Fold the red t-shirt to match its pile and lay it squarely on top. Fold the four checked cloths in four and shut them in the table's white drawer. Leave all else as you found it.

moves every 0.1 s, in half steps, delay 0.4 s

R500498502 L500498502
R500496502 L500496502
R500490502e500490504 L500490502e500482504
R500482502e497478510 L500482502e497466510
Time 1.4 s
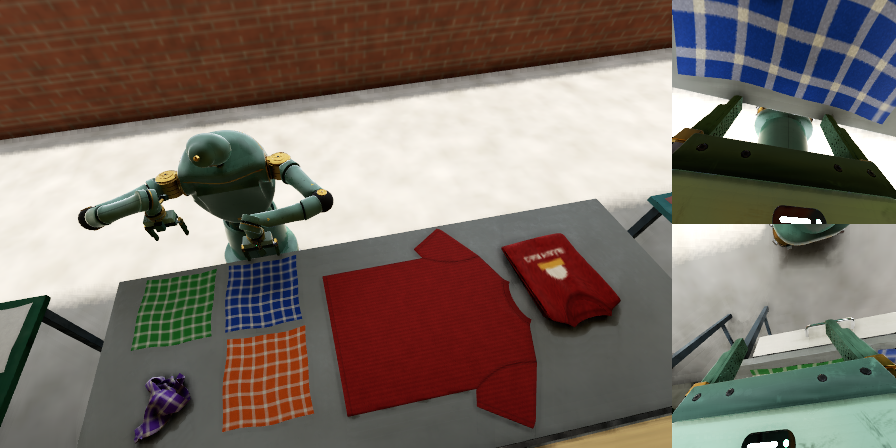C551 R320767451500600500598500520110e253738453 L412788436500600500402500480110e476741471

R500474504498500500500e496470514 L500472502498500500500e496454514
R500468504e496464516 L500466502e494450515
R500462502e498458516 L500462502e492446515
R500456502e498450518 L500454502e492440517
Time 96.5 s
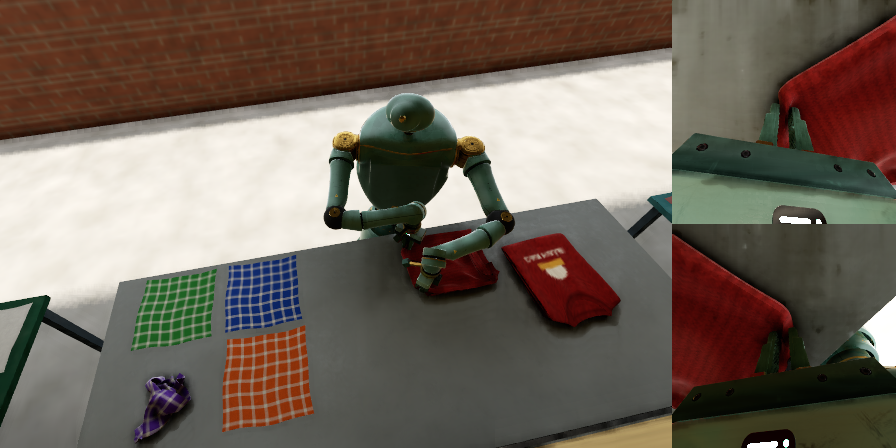C551 R562787443500600500416500555015e490737445 L571787396500600500555500583014e636732430

R502506498 L504506502
R504506498 L504506504
R504504498 L504506504
L504506502
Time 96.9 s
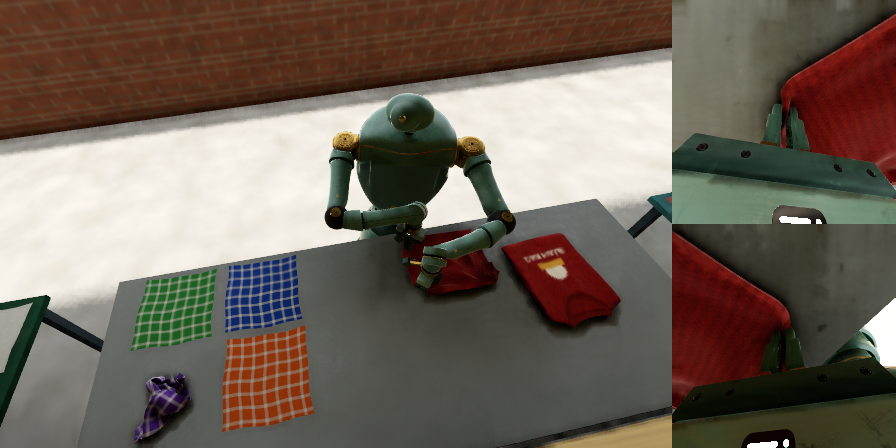C551 R563787443500600500416500555007e491737445 L571787397499600500555500584008e636732430

R502506498
hold
hold
hold
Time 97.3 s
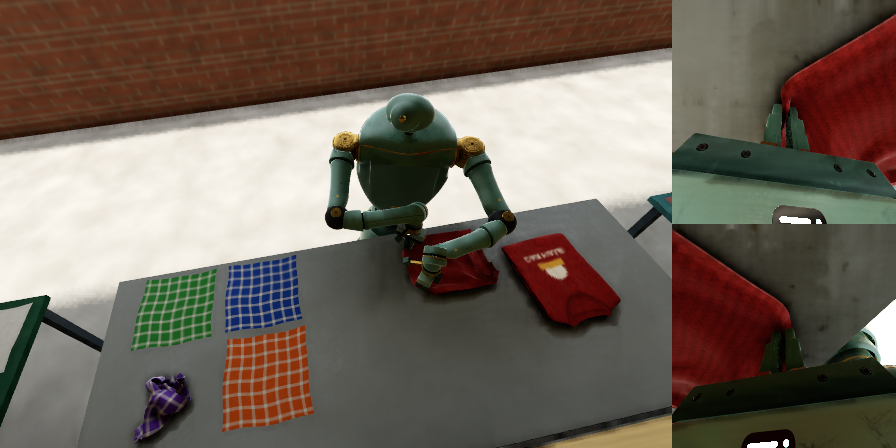C551 R563787443500600500416500555007e492736445 L572787397499600500555500584008e637732431

R502492502500498500500 L504494500500504498500
R502476502500494500500 L506478501500506498500
R504456502500492500500 L510458501500508498500
R506442503500490500500 L510442503500512498500
R510436503500482500500 L512434503498520500500
R512436503500474500500 L514434502500526500500
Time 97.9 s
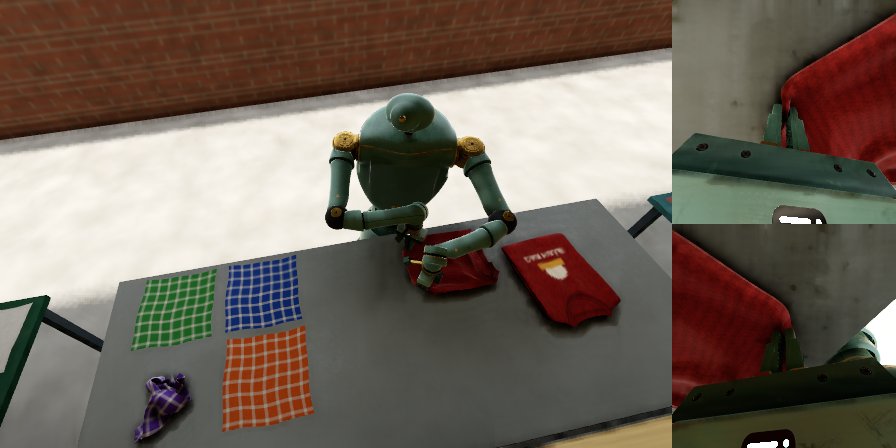C551 R563786443500600500416500554006e492735444 L572786397500600500556500583008e638731430

R516434504500472502500 L516434504500526500500
R516434504500474502500 L516434504500526500500
R518434504502476500500 L516434504500524500500
R518436504502478500500 L516434504500522498500
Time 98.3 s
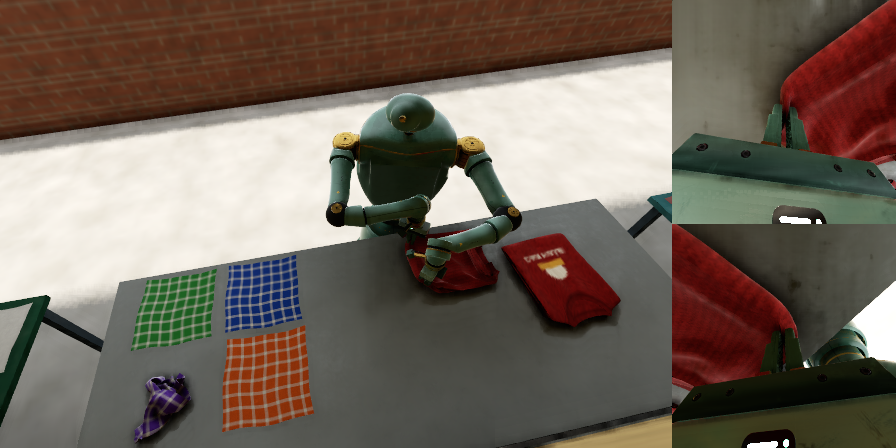C551 R565774443500600500410500545006e494726442 L575774398500600500565500576008e640724430

R518436504500478502500 L516434504500522500500
R516436504500480504500 L518434504500522502500
R516436504501480506500 L518434504500520504500
R518436504501480506500 L518436504497520506500
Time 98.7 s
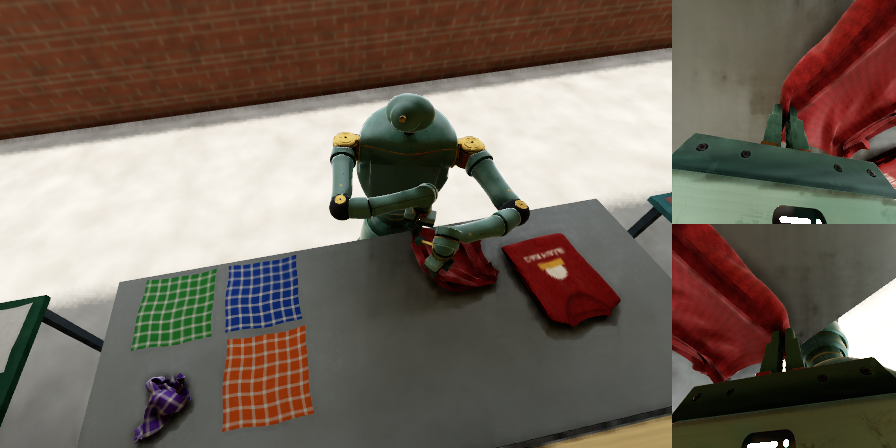C551 R568760444500600500404500527006e498715441 L578761398500600500578500563008e643716430

R518436504499482508500 L518436504495520507500
R518436504499482508500e535444514 L518436504497518508500
R519436506501482508500e538448517 L520436504497518506500
R520436504501484508500 L520436504497516506500
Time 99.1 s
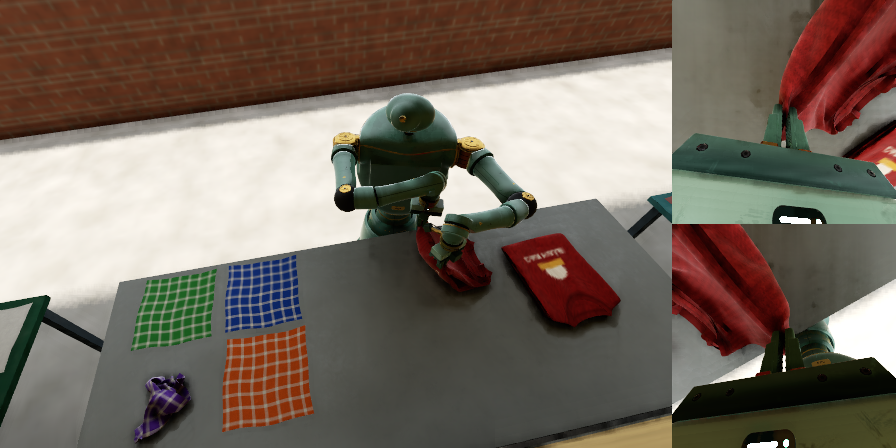C551 R572747445496600500401496512006e504702442 L581747399498600499586502551008e647709432

R520436504499484508500 L519436506497516506500
R520438504499484508500 L519438506497516508500
R516450504499486506500 L516448504497514506500
R512464503502492504500 L514462504498510504500
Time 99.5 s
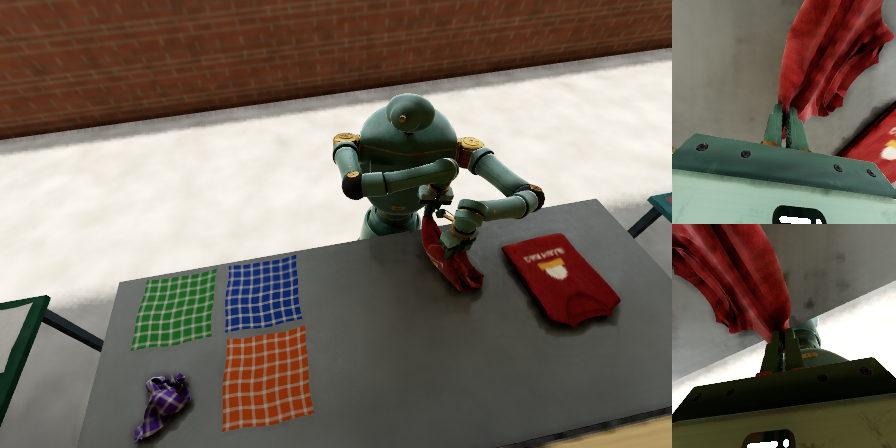C551 R576733445491600500400491499006e511691446 L585734400493600497592508538007e651703434

R506482503500496502500 L506480501
R502492502
hold
L500500502
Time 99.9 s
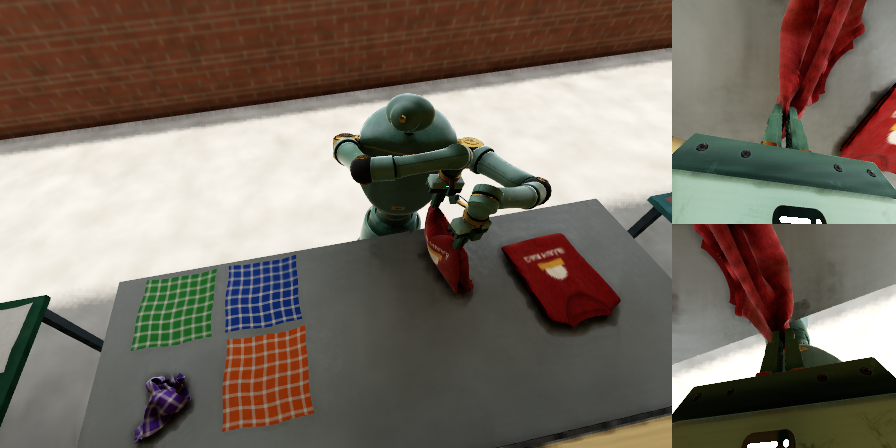C551 R580722446486599498402486489006e517680451 L589722401488599496595513528007e654698436

hold
hold
hold
hold
